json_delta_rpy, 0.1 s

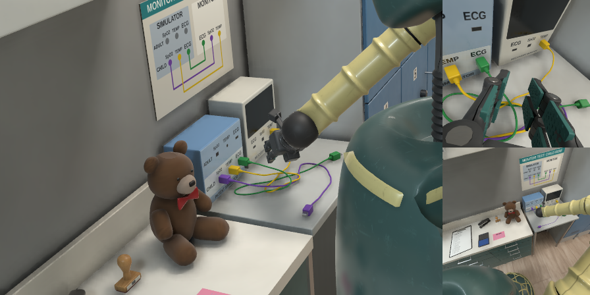R 867 -232 95, 79 -20 -58, -25 -97 -1, 32. Base. Camera -629 703 905, 81 -42 -41, -49 -86 -10

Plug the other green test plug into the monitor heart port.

{"arm": {"position": {"x": 1.5, "y": -20.3, "z": -2.8}, "rotation": {"roll": -0.1, "pitch": -0.3, "yaw": -5.9}}}
